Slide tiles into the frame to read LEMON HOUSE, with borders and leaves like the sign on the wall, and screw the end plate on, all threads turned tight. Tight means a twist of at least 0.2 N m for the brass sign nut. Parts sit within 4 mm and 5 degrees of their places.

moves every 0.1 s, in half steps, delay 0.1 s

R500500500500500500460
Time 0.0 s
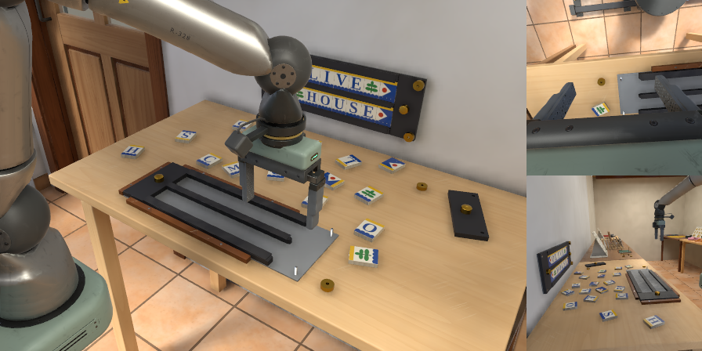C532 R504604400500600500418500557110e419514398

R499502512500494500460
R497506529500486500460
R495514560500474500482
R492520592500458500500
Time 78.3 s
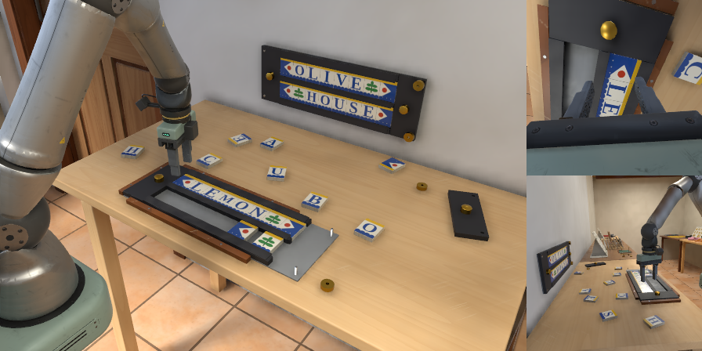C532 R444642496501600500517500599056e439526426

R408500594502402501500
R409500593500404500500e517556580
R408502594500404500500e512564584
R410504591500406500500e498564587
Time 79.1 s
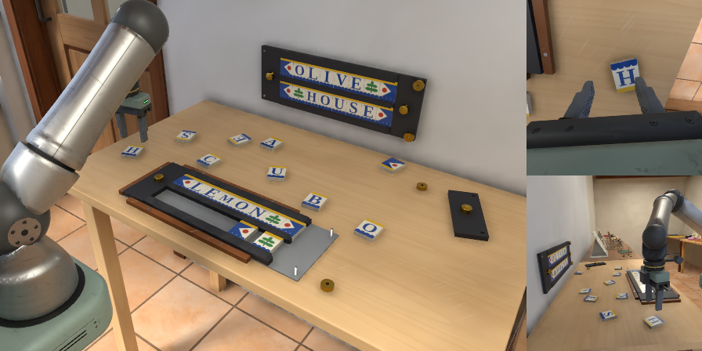C532 R405644536500600499405500531056e442551461

R497524505500496500500e500512510
Re501504503
hold
hold
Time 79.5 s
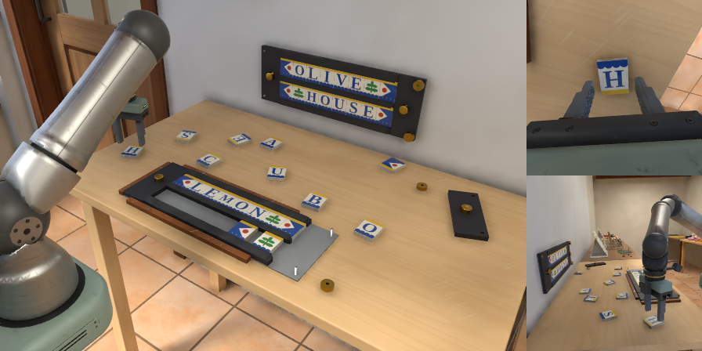C532 R402649538500600499403500522056e441555465

R500514500
R500528500
R501534498
R501530498
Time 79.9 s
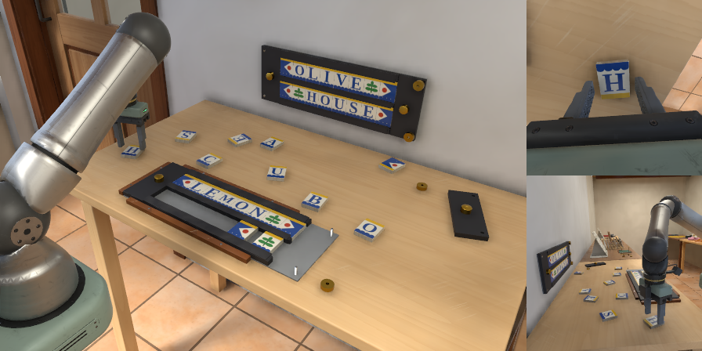C532 R403652538500600499403500522056e441556466

R500518500
hold
hold
R502500501502500501460
R502500501502500501460
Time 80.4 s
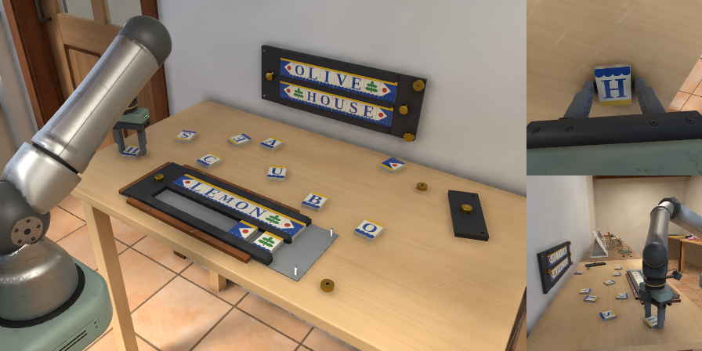C532 R403656538500600499403500523056e441558467

R500500500500500500460
R500500500500500500490
R500496500500500500490
R500480500500500500490
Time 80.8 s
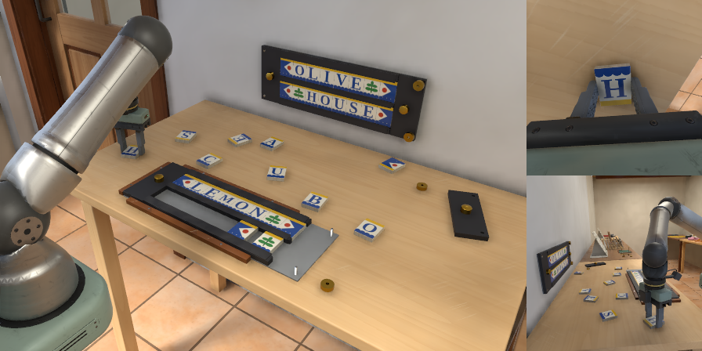C532 R403656538500600500403500523044e442558467

R501460498
R516438484e510468468
R534430465500502500500e522456447
R562452438500506500500e535452429
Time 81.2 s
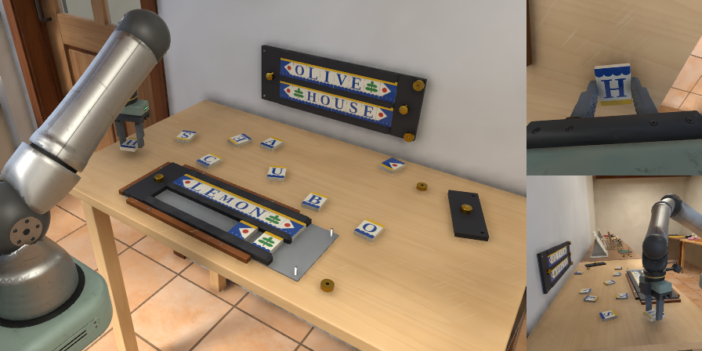C532 R403650538500600500403500523044e442553463

R583482419498508499500e541454416
R593496411498510499500e543460410
R593498408500510500500
R594500407499510502500
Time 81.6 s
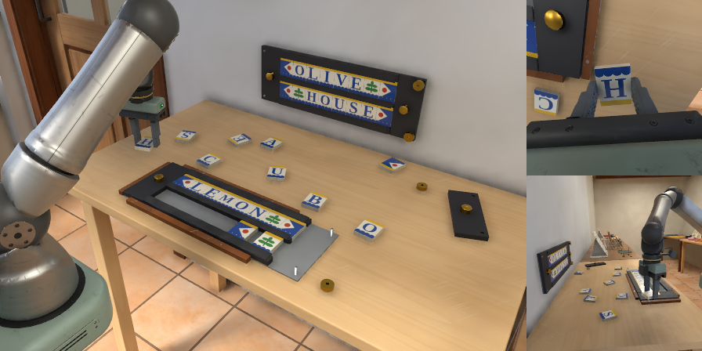C532 R419642523500600500404500527044e451543445

R594500407499508502500e526472406
R594500410500508500500e522478408
R594500407498510499500e514480410
R593500408498510499500e510484412
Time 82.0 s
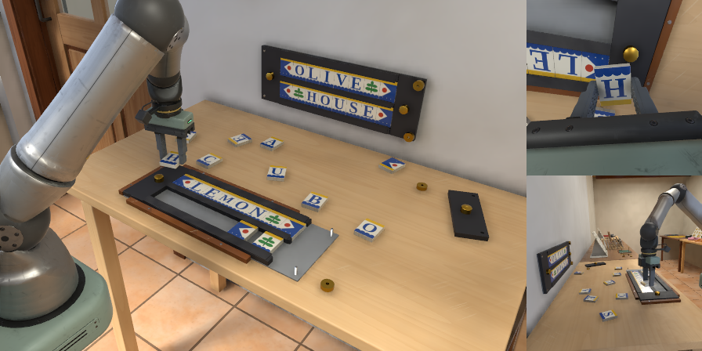C532 R440642502500600501406499534044e456536423

R593500408500508500500e506488414
R595500408500508500500e504492417
R595500408498510499500e503496422
R593500408498510499500e501500425
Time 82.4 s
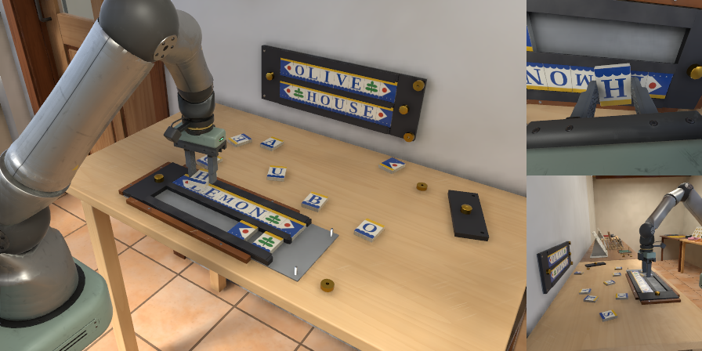C532 R463642479500600501409500541044e458533403

R593500408500510500500e501504428
R594500410500508500500e501508432
R595500408498508499500e502512438
R594500407498510499500e502514441
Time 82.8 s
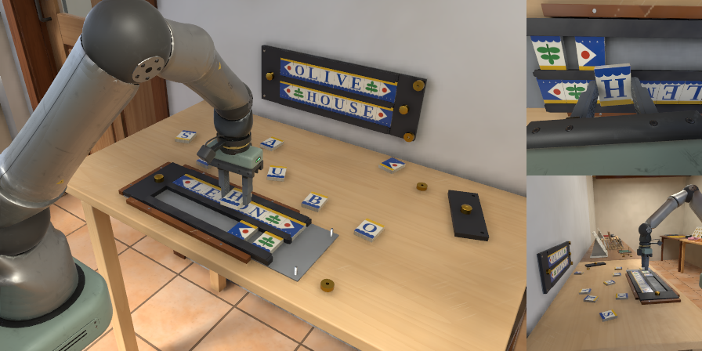C532 R482642461500600501412500547044e459534387

R593500408500510500500e506518446
R589506413500508500500e510524451
R577516424498508499500e515528461
R551542450498506499500
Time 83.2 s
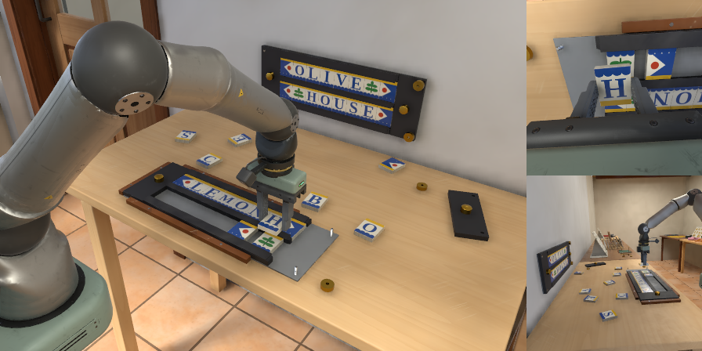C532 R505642439500600501416499554044e460539374

R525564478
R509558494
R500536500
R497516501
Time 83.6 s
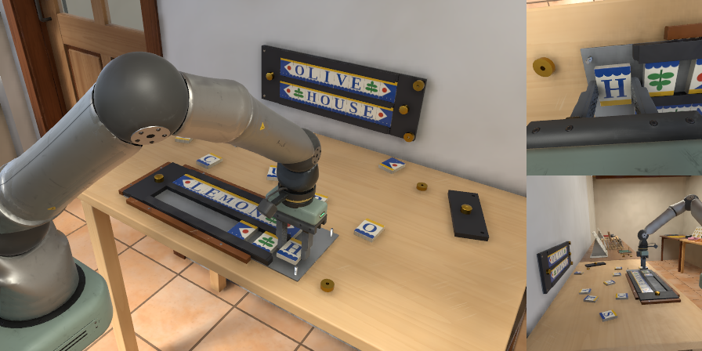C532 R512652431500600500417500556044e466545372

R500504500
hold
R500500500
R496500502500500500512
R485500511
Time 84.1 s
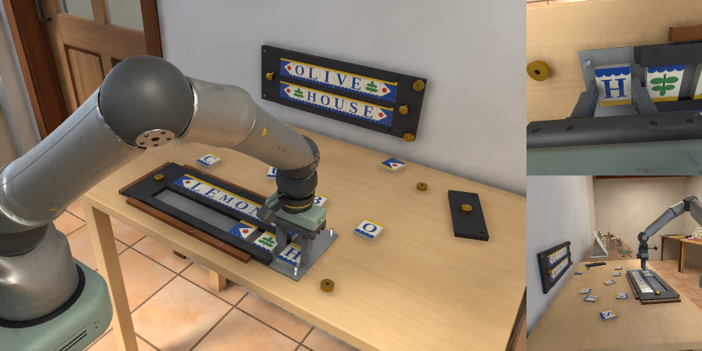C532 R512655431500600500417500556044e467546372

R468500522
R454498531e493486514
R448498537e493486517
R453500533
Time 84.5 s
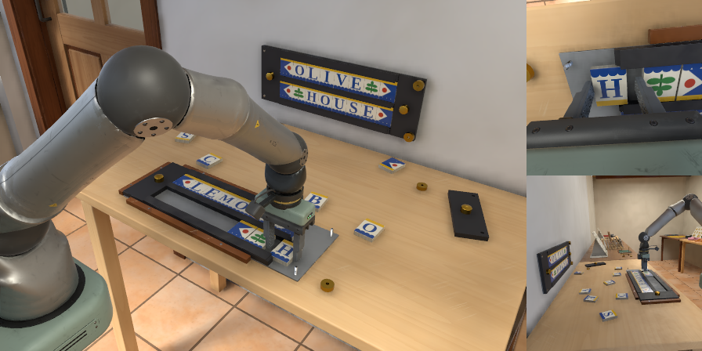C532 R506655436500600500417500556056e465544375

R460500526
R478500514
hold
R500500500
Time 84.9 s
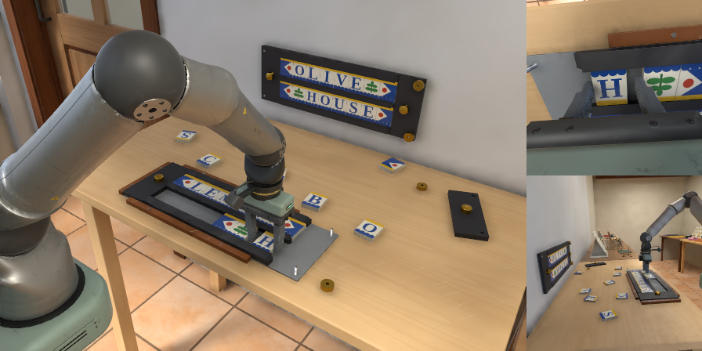C532 R498655441500600500417500556056e464541378

hold
R500498500
R500482500
R504462501
R519444504
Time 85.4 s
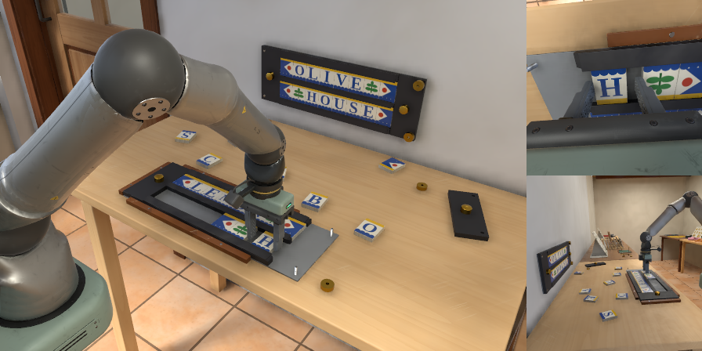C532 R498655441500600500417500556056e463540378

R542436510500502500500e495496494
R577456519e527524504
R607484525500504500500e554548520
R622500528500504500500e563562532
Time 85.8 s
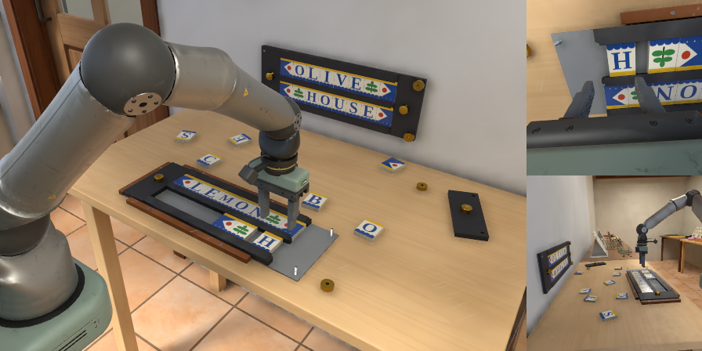C532 R507642443500600500418500557056e463540378

R623502527500504500500e563566539
R626502529500504500500e561570549
R623504529500504500500e557574559
R608514526499504497500e549576559
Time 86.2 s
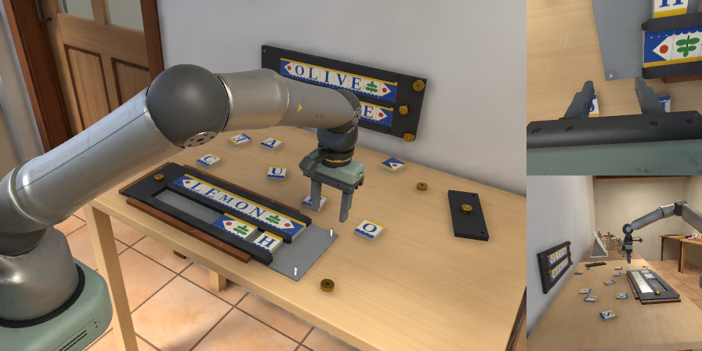C532 R531641449499600500419499559056e477555386

R590524521
R557534513
R525538505
R509524501
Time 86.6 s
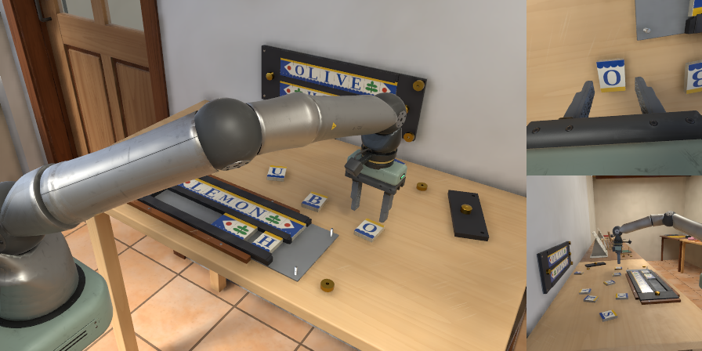C532 R554646454499600500421499561056e486570398

hold
hold
hold
R500514500
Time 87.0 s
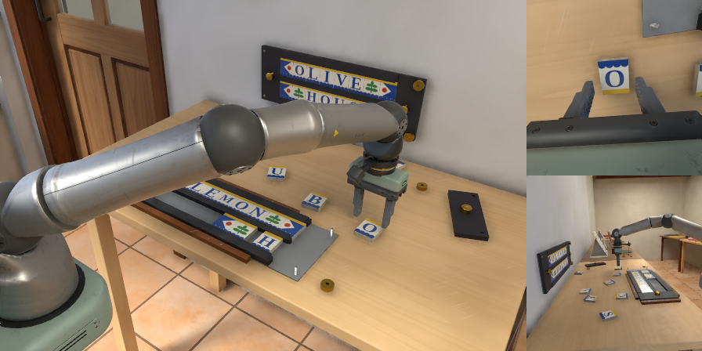C532 R555649455500600500421500561056e486571398

R500530500
R500536500
R499532502
R497518501
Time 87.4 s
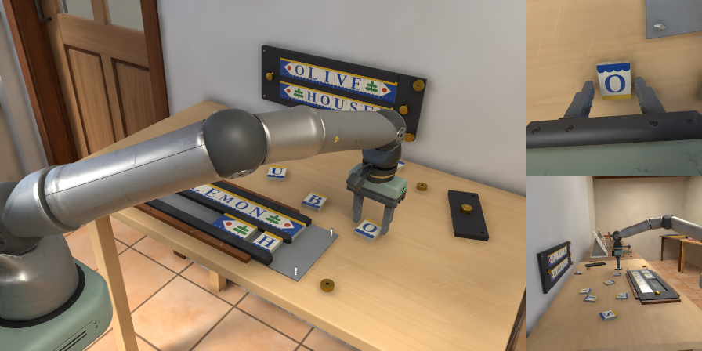C532 R555654455500600500421500561056e487573399

hold
hold
R502500501
hold
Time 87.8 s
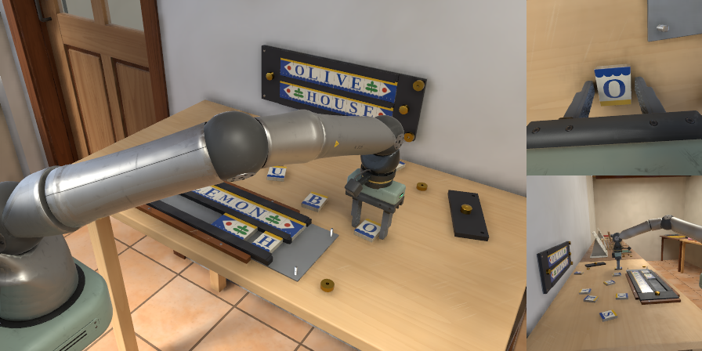C532 R555656455500600500420500561056e487574399

R500500500500500500460
R500500500500500500460
R500500500500500500460
R500500500500500500490
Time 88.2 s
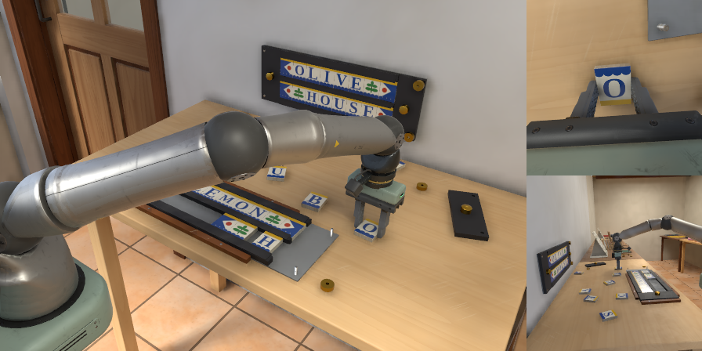C532 R555656455500600500421500561044e487574399

R500496500500500500490
R500480500500500500490
R497460498
R481440489e485462480
R459430479e475444459
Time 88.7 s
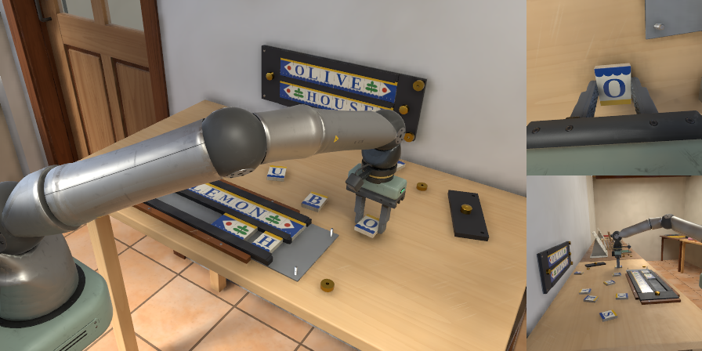C532 R555652455501600500421500561044e486572398

R428450460500498500500
R402480444501496503500
R390494438501494503500
R387500439e434432430
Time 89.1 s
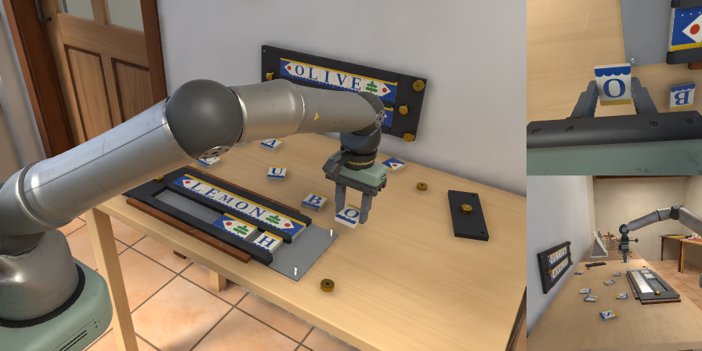C532 R540642446501600500420501559044e478556385

R389506443499496502500e437444440
R404518448501496503500
R438542467501496503500
R471564485
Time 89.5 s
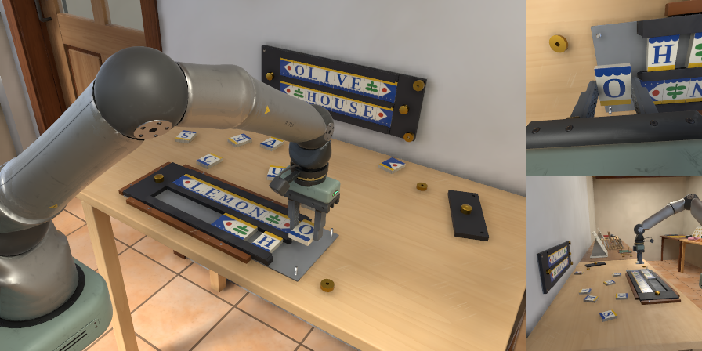C532 R516643434501600500418501557044e464543372

R492558494
R497536498
R500516500
hold
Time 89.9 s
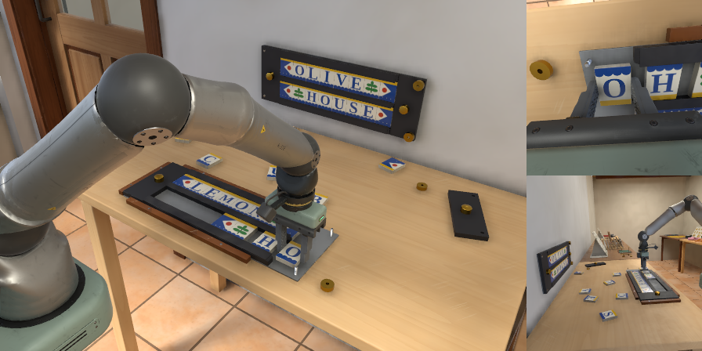C532 R512655431500600500417500556044e466546372

hold
hold
R485500511500500500512
R467500523e494490508
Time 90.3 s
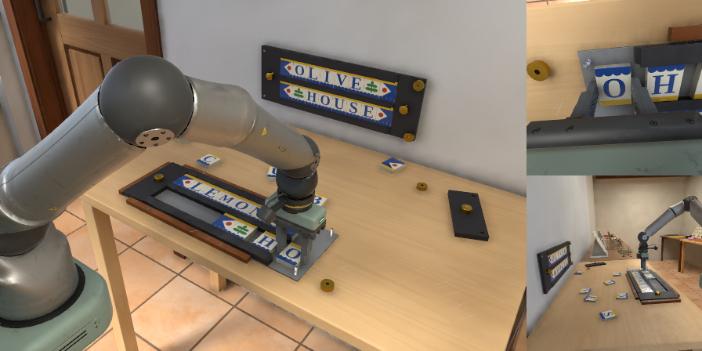C532 R512655432500600500417500556044e466546372

R454498531e493486514
R447500534e491482520
R450500534e492484522
R462500527e495488518
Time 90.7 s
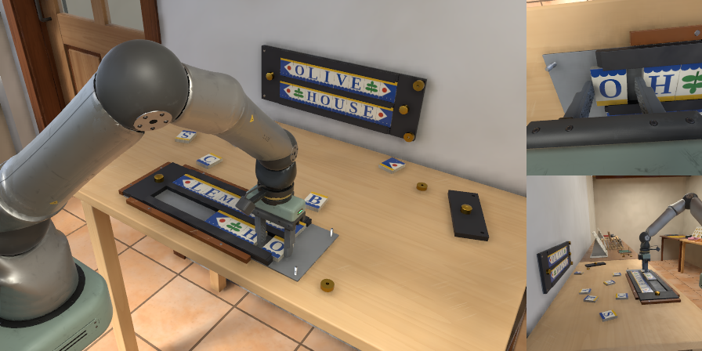C532 R502655439500600500417500556056e465543376

R480500515e498494510
R492500504e499498502
hold
hold
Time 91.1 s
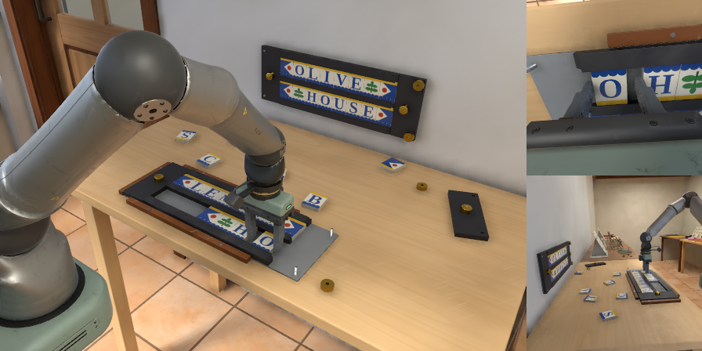C532 R498655441500600500417500556056e464541378

R500482500
R501462503
R502444518500496500500
R506438541500492500500e489488512
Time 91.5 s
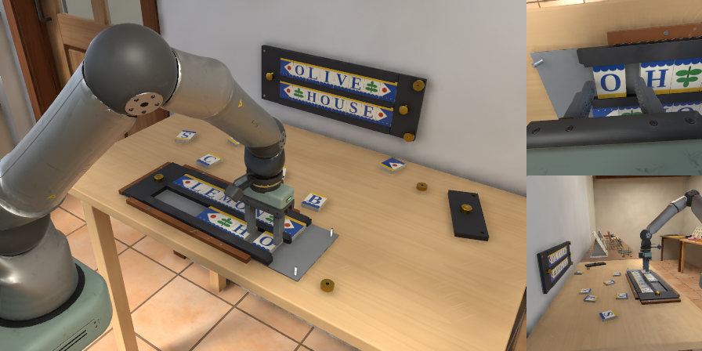C532 R498651441500600500417500556056e462539378

R508456576500486500500e517508536
R509482606500482500500e543528561
R512498623500478500500e551538577
R511500624500478500500e548544585
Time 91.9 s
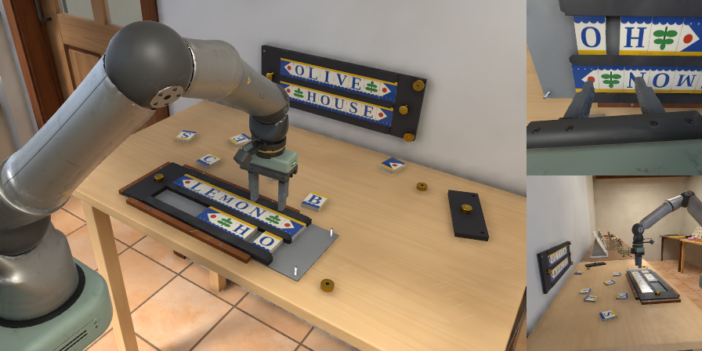C532 R500641461500600500411500545056e465540385

R511500624500478500500e542546587
R511500624501478498500e534548592
R512502623501478498500e528552597
R512504620500478500500e519554599
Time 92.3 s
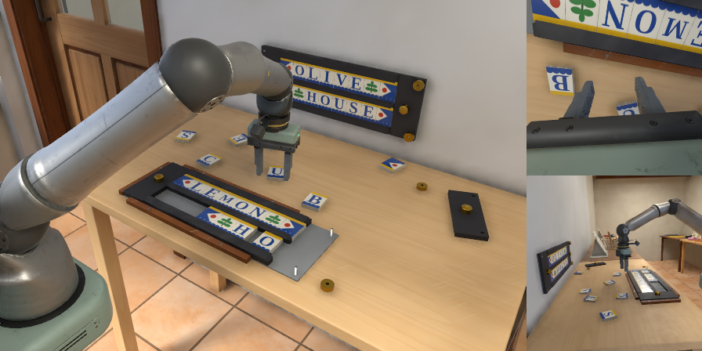C532 R502641489500600500404500529056e474551405

R510512609501480498500e512554591
R507522588501484498500
R505532552501490498500
R504536522
